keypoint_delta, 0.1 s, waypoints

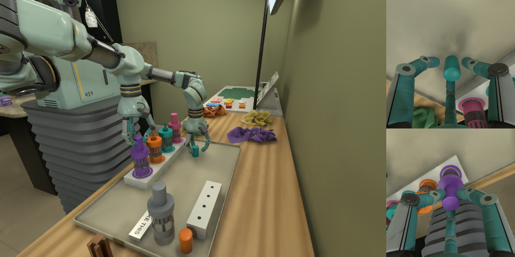R -188 263 534, -1 100 0, -99 -1 -15, 24, tips 0 -19 145, 17 10 145, -18 11 145. L 5 387 691, 0 100 0, -63 0 -77, 45, tips 0 31 146, 27 -15 147, -26 -15 147. Base. Camera 431, -1 39 92, 100 2 0

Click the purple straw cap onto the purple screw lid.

R500497500485500498513500503t500520489i473485483m525484484 L499499501498501496504501503t500500500i500500500m500500500 B500500500
